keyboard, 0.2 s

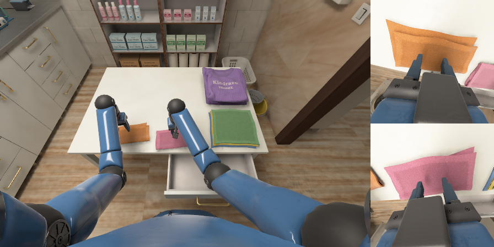R -37 724 447, 0 100 5, 99 -1 12, 48. L -344 720 466, 0 100 6, 99 -1 13, 49. Base. Head 0 55. Camera 1582, 0 82 57, 100 0 0

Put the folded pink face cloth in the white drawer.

R> f2 s1
